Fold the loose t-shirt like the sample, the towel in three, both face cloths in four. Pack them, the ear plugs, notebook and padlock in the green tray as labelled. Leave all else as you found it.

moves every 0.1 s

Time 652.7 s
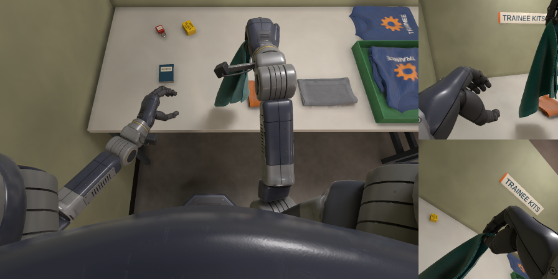C569 R531609365500582558500442582000t516544623i519558626m504557625r488551622l473553609e540627251 L474654343564560548514552416050t515486624i521421625m504421625r487421622l472418610e408614233 E500569

L509506495497492485500e505503502
L509507495497492485500e506505503
L511506495497492484500e506506505
L513505495497492484500e500503513
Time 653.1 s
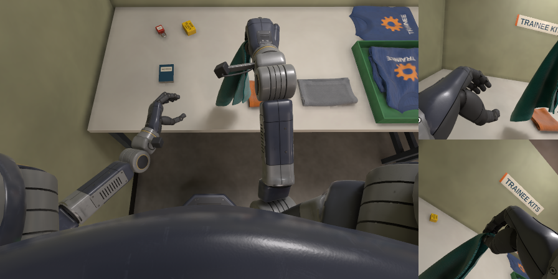C569 R531609365500582558500442582000t516544623i519558626m504557625r488551622l473553609e540627251 L478657342570547554536542417050t515486624i521421625m504421625r487421622l472418610e410616234 E500569

L514505495498492485500e488497530
L513506495497492485500e482492549
L511507496496492485500e487492558
L512506497497491485500e500498547
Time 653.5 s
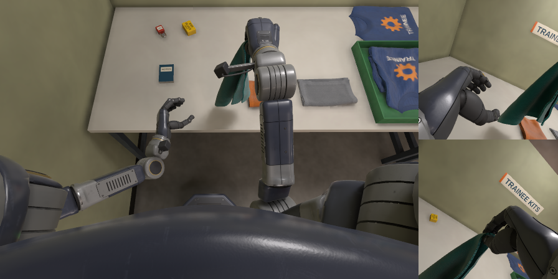C569 R531609365500582558500442582000t516544623i519558626m504557625r488551622l473553609e540627251 L483659340573532560554528420050t515486624i521421625m504421625r487421622l472418610e405614253 E500569

L514505496497491485500e514508521
L515504495497492485500
L512502496498494488500
L509502497499496492500
